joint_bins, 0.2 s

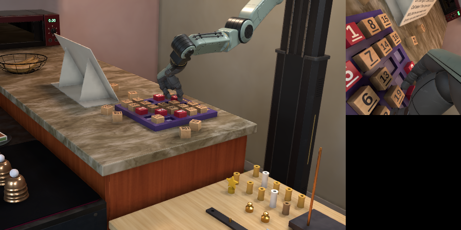R joints -8 50 42 -35 -110 78, 691 -19 76, -38 3 -92, 10 -99 -7, 26, tips 20 25 149, 20 88 150, 8 52 87, -13 49 78. Torso joints 805. Base. Camera 1744 1278 585, -59 -73 -33, -78 62 4

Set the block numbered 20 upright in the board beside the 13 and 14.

112 120 146 119 146 115 58 128 128 128 128 128 128 128 128 129 128 128 128 128 128 128 128
